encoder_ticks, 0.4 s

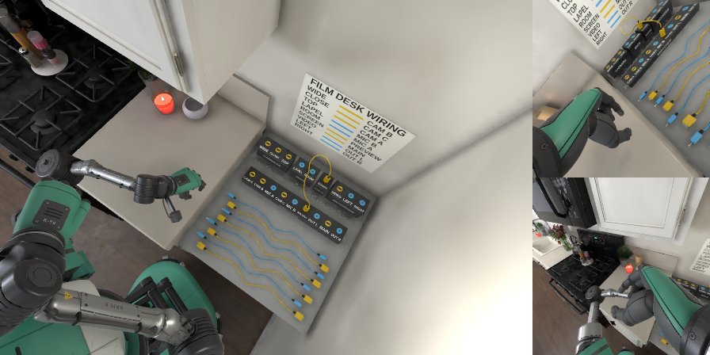R joints 131 -12 -29 73 87 -97 79, 244 199 558, -39 55 -74, 82 57 -1, 16, tips 15 25 124, 15 68 125, 6 44 74, -10 40 66, -21 39 59. L joints 88 65 -58 127 66 -91 57, 481 202 150, -1 1 -100, -100 0 1, 15, tips 15 -26 124, 15 -68 125, 6 -43 74, -10 -40 66, -22 -39 60. Torso joints 197. Base. Camera 436 -116 1028, 29 23 -93, 77 -63 8
3538,1916,1716,2875,3034,939,2944,16,15,25,124,15,68,125,6,44,74,-10,40,66,-21,39,59,3049,2785,1385,3497,2803,1016,2693,15,15,-26,124,15,-68,125,6,-43,74,-10,-40,66,-22,-39,60,197,0,0,2048

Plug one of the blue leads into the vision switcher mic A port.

3592,1870,1779,2850,2984,894,2950,16,14,24,125,15,68,125,6,44,74,-10,40,66,-21,39,59,2955,2741,1566,3519,2788,922,2672,16,15,-25,125,14,-69,125,6,-44,75,-10,-40,65,-21,-39,59,167,0,0,2048
